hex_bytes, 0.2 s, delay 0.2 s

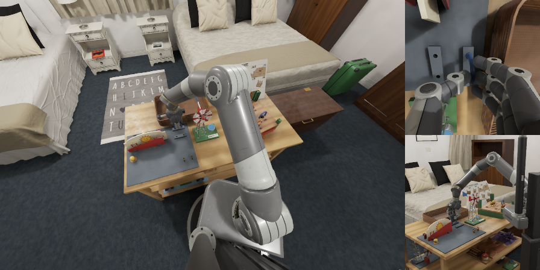R -177 755 565, -5 98 18, -27 -19 94, 6, tips 0 -15 176, 30 10 177, 0 15 179, -30 9 177. Camera 837, 0 85 53, 100 0 0

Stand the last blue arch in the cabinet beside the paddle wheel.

7DD83D5D5800800800FFF800800800800800800800800800800800800
